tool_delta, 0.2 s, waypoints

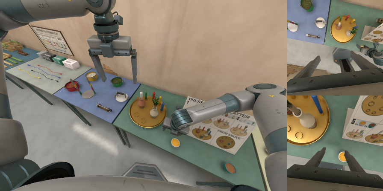R 181 638 243, 6 99 16, 93 0 -38, 81. L -107 268 333, 0 100 0, 99 0 -10, 128. Base. Camera 739, 0 75 66, 100 0 0

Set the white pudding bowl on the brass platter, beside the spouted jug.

R470544523499484505500 L500500500500500500500 B500500501
